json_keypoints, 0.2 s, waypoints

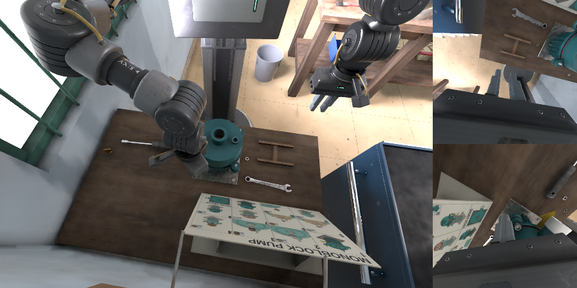R 554 -102 160, 0 0 -100, -81 -59 0, 0. L 409 259 282, -1 0 -100, -11 -99 0, 19. Base. Camera 770 -37 758, -45 1 -89, -1 100 1
{"right": {"points": [554.5, -101.9, 279.9, 562.5, -96.4, 159.9, 546.4, -108.3, 159.9]}, "left": {"points": [409.3, 259.6, 401.6, 406.6, 239.9, 281.7, 410.7, 278.3, 281.5]}, "base": [0.0, 0.0, 0.000]}

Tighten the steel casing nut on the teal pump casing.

{"right": {"points": [541.3, -98.7, 279.7, 549.4, -93.1, 159.7, 533.3, -105.0, 159.8]}, "left": {"points": [408.9, 259.2, 401.6, 406.2, 239.5, 281.7, 410.3, 278.0, 281.5]}}
